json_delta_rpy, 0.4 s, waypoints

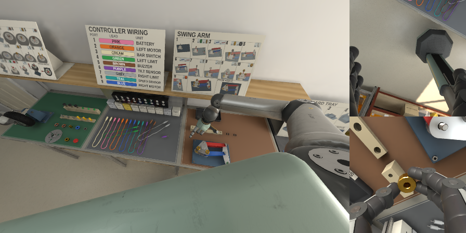R 456 -278 911, 14 0 -99, -61 79 -9, 17, tips 0 -19 144, 23 9 146, 0 16 146, -23 88 140. L 360 428 1402, 0 0 -100, 0 -100 0, 126, tips 0 76 145, 23 -74 147, 0 -74 147, -23 -74 147. Base. Head -13 56. Camera 122 -16 1639, 54 -13 -83, -22 -97 0

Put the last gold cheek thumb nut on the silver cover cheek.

{"right": {"position": {"x": -77.3, "y": -2.4, "z": 0.7}, "rotation": {"roll": 1.8, "pitch": 7.4, "yaw": 0.5}, "grip": 0.03, "thumb": {"thumb_x": 0.0, "thumb_y": 10.6, "thumb_z": -3.6}, "index": {"index_x": 0.0, "index_y": -7.8, "index_z": -4.0}, "middle": {"middle_x": 0.0, "middle_y": -12.0, "middle_z": -5.0}, "ring": {"ring_x": 0.0, "ring_y": -1.0, "ring_z": 0.0}}, "left": {"position": {"x": 1.0, "y": 1.1, "z": -0.5}}, "base": {"forward": 0.1, "left": -0.3, "turn_left": 0.0}, "head": {"pan": 0.1, "tilt": 0.0}}
